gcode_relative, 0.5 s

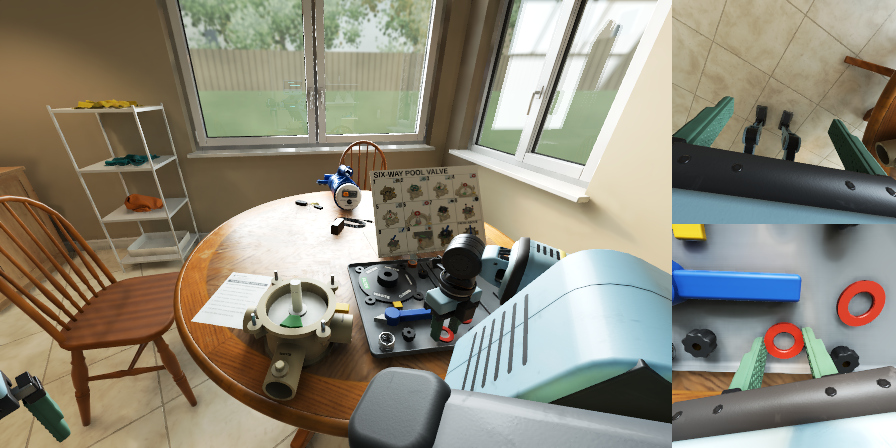R 216 -567 776, 0 0 -100, -55 -83 0, 42. L 538 30 928, 0 0 -100, 0 -100 0, 110. Base. Head -56 27. Camera 188 -76 1269, 50 -74 -45, -83 -56 0

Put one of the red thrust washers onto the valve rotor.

T1 G91 G1 X15.1 Y10.3 Z45.2 A0.0 B0.0 C0.0 S31.9
